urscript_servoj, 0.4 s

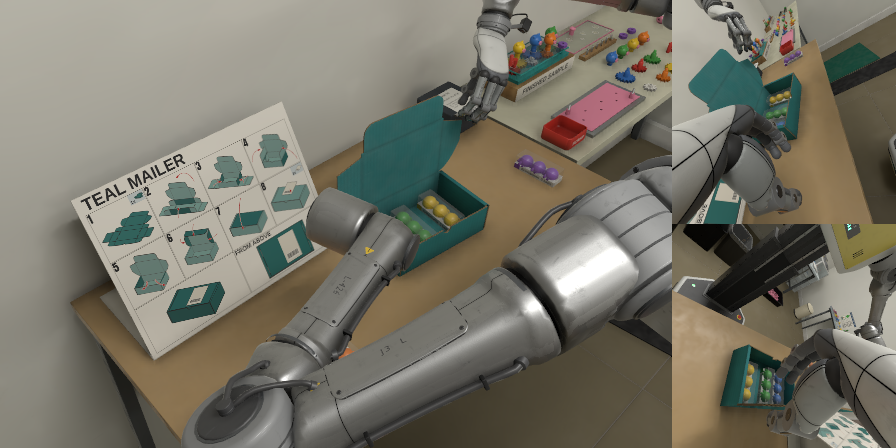R joints 67 47 -59 80 123 -85 -120, 645 -145 211, 18 38 -91, -90 43 0, 45, tips 14 20 134, 25 81 136, 7 82 135, -12 81 131. L joints 14 73 -39 141 56 -51 6, 432 245 141, 0 1 -100, -52 85 0, 50, tips 13 -18 134, 25 -84 136, 7 -84 135, -11 -84 131. Torso joints 804. Base. Camera -121 698 916, 61 -41 -68, -56 -83 0
servoj([1.1739, 0.8263, -1.0369, 1.4038, 2.1442, -1.4898, -2.0936]) # right
rq_move(146) # right
set_thumb([0.014, 0.020, 0.134]) # right
set_index([0.025, 0.081, 0.136]) # right
set_middle([0.007, 0.082, 0.135]) # right
set_ring([-0.012, 0.081, 0.131]) # right
servoj([0.2404, 1.2743, -0.6826, 2.4566, 0.9846, -0.8851, 0.1012]) # left
rq_move(133) # left
set_thumb([0.013, -0.018, 0.134]) # left
set_index([0.025, -0.084, 0.136]) # left
set_middle([0.007, -0.084, 0.135]) # left
set_ring([-0.011, -0.084, 0.131]) # left
set_torso([0.804])
set_base([0.000, 0.000, 0.0000])

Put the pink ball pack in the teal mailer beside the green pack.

rq_move(145) # right
set_thumb([0.014, 0.021, 0.134]) # right
set_index([0.025, 0.080, 0.136]) # right
servoj([0.0489, 1.3443, -0.5626, 2.4390, 0.8511, -0.8070, 0.2771]) # left
set_index([0.025, -0.083, 0.136]) # left
set_base([0.000, 0.000, 0.0002])
